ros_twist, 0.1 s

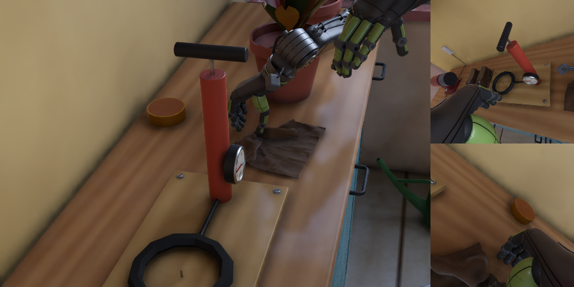R 509 -379 30, 0 0 -100, 72 -70 0, 32, tips 15 23 124, 21 70 125, 4 70 125, -13 71 121, -27 73 109. L 418 -85 305, 0 0 -100, -100 0 0, 96, tips 15 12 123, 21 -106 124, 4 -106 125, -13 -107 122, -28 -104 102. Camera 910 589 700, -26 -79 -56, -93 35 -6

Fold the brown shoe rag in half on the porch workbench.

right_twist: {linear: {x: -0.020, y: 0.005, z: 0.052}, angular: {x: -0.02, y: 0.06, z: -0.35}}
right_gripper: {position: 0.032}
right_thumb: {thumb_x: 0.000, thumb_y: 0.000, thumb_z: 0.000}
right_index: {index_x: 0.000, index_y: 0.000, index_z: 0.000}
right_middle: {middle_x: 0.000, middle_y: 0.000, middle_z: 0.000}
right_ring: {ring_x: 0.000, ring_y: 0.000, ring_z: 0.000}
right_little: {little_x: 0.000, little_y: 0.000, little_z: 0.000}
left_twist: {linear: {x: 0.000, y: 0.000, z: 0.000}, angular: {x: 0.00, y: 0.00, z: 0.00}}
left_gripper: {position: 0.096}
left_thumb: {thumb_x: 0.000, thumb_y: 0.000, thumb_z: 0.000}
left_index: {index_x: 0.000, index_y: 0.000, index_z: 0.000}
left_middle: {middle_x: 0.000, middle_y: 0.000, middle_z: 0.000}
left_ring: {ring_x: 0.000, ring_y: 0.000, ring_z: 0.000}
left_little: {little_x: 0.000, little_y: 0.000, little_z: 0.000}
